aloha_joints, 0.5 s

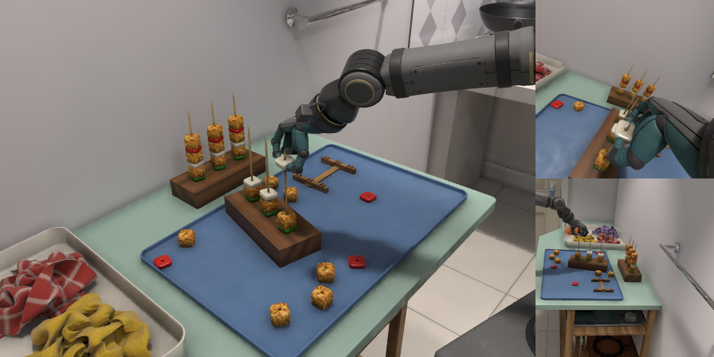R joints 14 3 48 101 -18 37 54, 469 261 172, 2 34 -94, 100 -6 0, 13, tips 14 21 90, 15 56 91, 5 38 53. Torso joints 383. Base. Camera -141 634 578, 75 -42 -51, -51 -86 -5
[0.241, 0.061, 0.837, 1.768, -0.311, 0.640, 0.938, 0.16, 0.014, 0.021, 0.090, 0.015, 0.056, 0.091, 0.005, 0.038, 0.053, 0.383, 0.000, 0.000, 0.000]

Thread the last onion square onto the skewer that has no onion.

[0.203, 0.113, 0.816, 1.887, -0.468, 0.507, 1.090, 0.00, 0.014, 0.031, 0.086, 0.016, 0.043, 0.086, 0.005, 0.038, 0.053, 0.383, 0.000, 0.000, 0.000]
